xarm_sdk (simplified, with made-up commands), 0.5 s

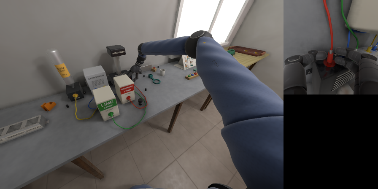R 974 47 44, -15 49 -86, -50 71 49, 22, tips 0 -23 158, 15 21 160, -15 23 161. Base. Head -5 40. Camera 143 -10 567, 76 -6 -65, -8 -100 0
arm.set_servo_cartesian([974.3, 46.6, 43.8, 150.0, 7.8, -149.5])
arm.set_gripper_position(123)
arm.move_thumb(0.0, -22.6, 158.4)
arm.move_index(15.2, 21.3, 160.3)
arm.move_middle(-15.2, 22.7, 161.1)
base.move(0.0, 0.0, 0.0)
head.move(-4.5, 40.1)

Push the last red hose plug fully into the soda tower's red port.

arm.set_servo_cartesian([970.6, 45.1, 43.0, 150.0, 7.8, -149.5])
arm.set_gripper_position(117)
arm.move_thumb(0.0, -23.3, 158.6)
arm.move_index(15.2, 21.9, 160.1)
arm.move_middle(-15.2, 21.0, 160.5)
